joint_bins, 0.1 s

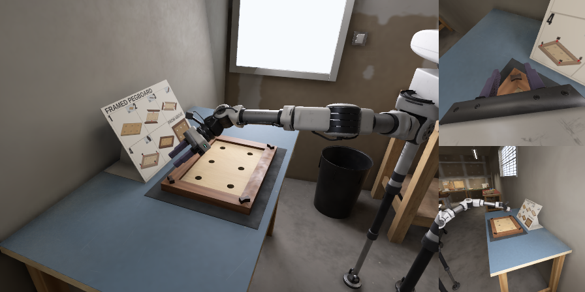R joints -37 104 110 67 124 55 -80, 1031 158 920, 70 41 -59, 51 -86 0, 52. Torso joints 561. Base. Camera 803 936 1407, 9 -88 -48, -99 -12 3

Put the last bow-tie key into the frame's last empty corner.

122 135 124 145 125 136 122 213 128 128 128 128
